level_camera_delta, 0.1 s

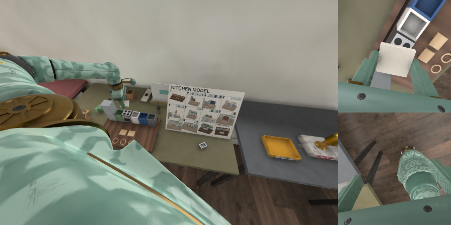R 507 365 -128, 0 100 0, -31 0 -95, 110. L -272 489 480, -1 100 0, 14 1 -99, 51. Base. Head 39 50. Camera 668, 0 77 64, 100 0 0

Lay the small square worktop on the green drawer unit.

R500500500 L457507492499529500495 B500500500
